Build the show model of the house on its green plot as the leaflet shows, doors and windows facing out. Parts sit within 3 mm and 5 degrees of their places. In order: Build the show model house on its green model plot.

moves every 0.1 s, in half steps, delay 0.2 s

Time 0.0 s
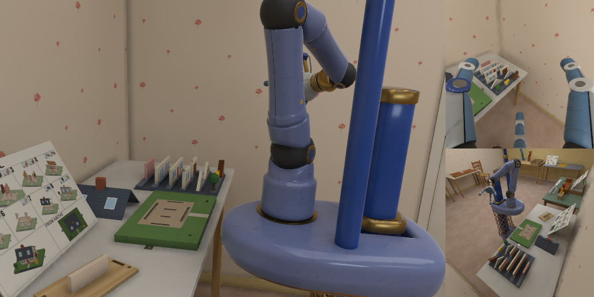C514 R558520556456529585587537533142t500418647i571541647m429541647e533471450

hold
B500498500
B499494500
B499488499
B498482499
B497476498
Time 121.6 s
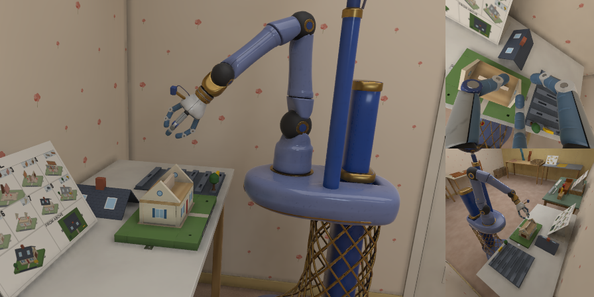C514 R462554546435575510515500599042t500471646i525515647m475515647e567466568

B501515501
R499500496 B502524501
B502528502
B502524502
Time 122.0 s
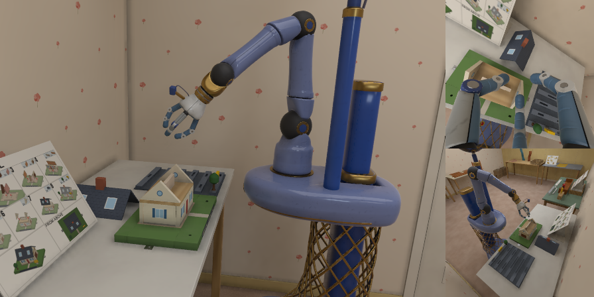C514 R461554540435575510515500599042t500471646i525515647m475515646e565466562

B501514501
hold
hold
hold
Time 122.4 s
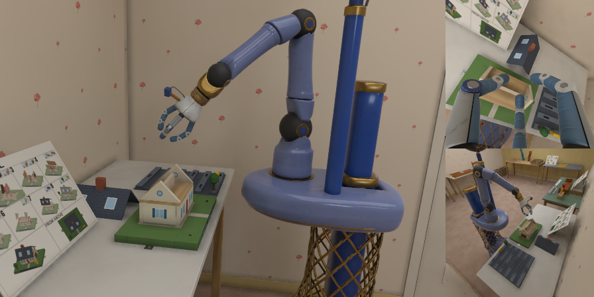C514 R459554533435575510515500599042t500471646i525515647m475515647e564466555

hold
hold
hold
hold
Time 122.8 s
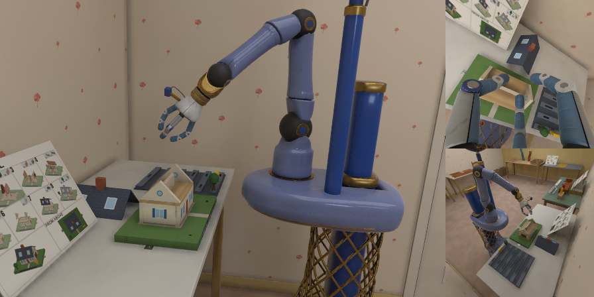C514 R459554533435575510515500599042t500471646i525515647m475515647e564466555

R484508506t500498500i501501500m499501500
R468520512499500498500t500494500i505503500m495503500
R450532518497500497500
R436538523497498497500
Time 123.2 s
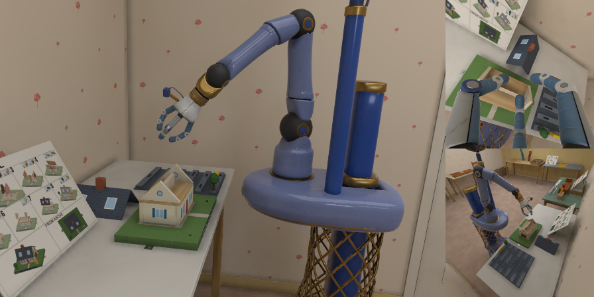C514 R456557534435576510515500599045t500469646i526515647m474515647e560466554

R425544528497498497500
R415550532497500497500
R413552533499500498500
R411552533499500498500
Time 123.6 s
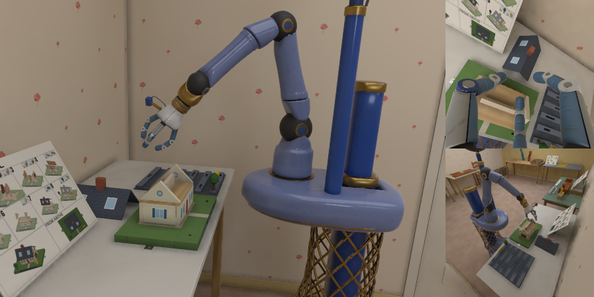C514 R440566540438578508514502599054t500465646i530518647m470518647e543470552

R411550533499500498500
R412550535499500498500
R413552533500500498500
R413552533500500498500
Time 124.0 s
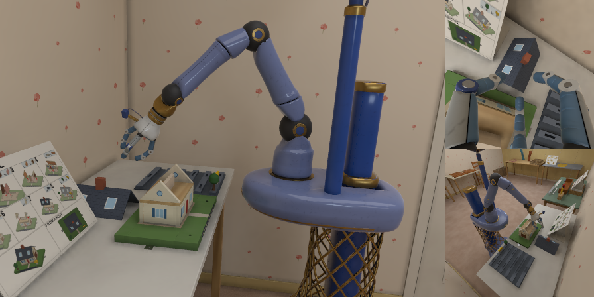C514 R421578547441580507515502599054t500465646i530518647m470518647e522479555

R420548529500500498500
R431544526500500498500
R452538517502500499500e456548518
R471530509
